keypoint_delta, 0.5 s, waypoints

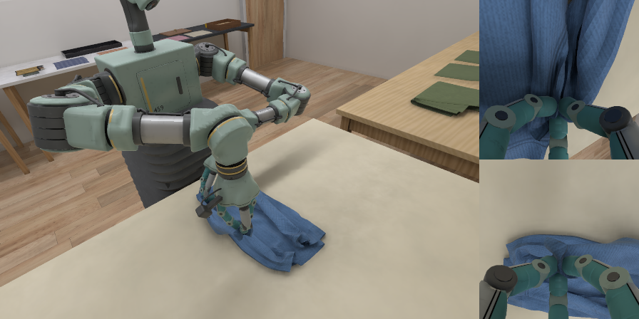R -32 468 389, 4 100 -5, -35 7 93, 3, tips 0 -9 147, 8 6 148, -8 4 148. L -146 569 588, -43 81 -40, -18 -51 -84, 3, tips 0 8 147, 9 -6 146, -9 -6 147. Base. Camera 601, -5 59 80, 100 8 0

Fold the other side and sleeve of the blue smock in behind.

R555504536534496484490503512t500524485i471482476m530484475 L501500501496490483503510515t500477485i474516479m529517477 B500500500
